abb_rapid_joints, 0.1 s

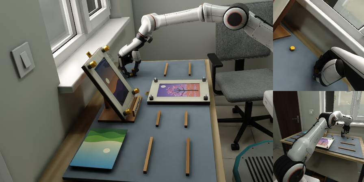R joints 22 51 49 6 56 -51, 848 -232 34, -1 0 -100, 100 8 -1, 13, tips 22 48 177, 34 81 178, 9 83 178, -14 57 87, -30 58 78. Torso joints 327. Base. Camera 647 1109 632, 12 -88 -47, -99 -8 -10
MoveAbsJ [21.8,50.7,49.4,5.7,56.5,-50.8], vmax, fine, tool0;
g_MoveTo 13.1;
Set_thumb [21.6,47.8,176.6];
Set_index [33.7,81.4,178.3];
Set_middle [9.4,83.1,178.2];
Set_ring [-13.8,57.4,86.7];
Set_little [-29.8,57.8,77.8];
Set_torso [327.0];
Set_base [0.0,0.0,0.0];

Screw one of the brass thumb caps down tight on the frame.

MoveAbsJ [21.8,50.7,49.0,5.4,57.0,-50.7], vmax, fine, tool0;
g_MoveTo 0.0;
Set_thumb [22.6,64.0,171.8];
Set_index [32.2,74.6,176.0];
Set_middle [9.0,75.4,175.2];
Set_ring [-13.8,58.4,82.6];
Set_little [-29.9,58.3,74.8];
